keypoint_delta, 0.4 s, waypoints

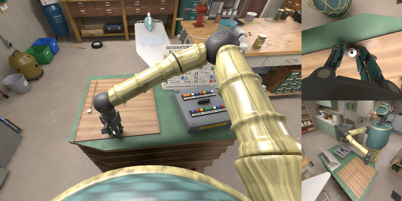R -189 654 367, 0 100 0, -91 0 41, 40. Base. Head -1 48. Camera 1567, 0 74 67, 100 0 0

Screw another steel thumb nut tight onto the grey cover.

R500500500475500512526500489 B500500500
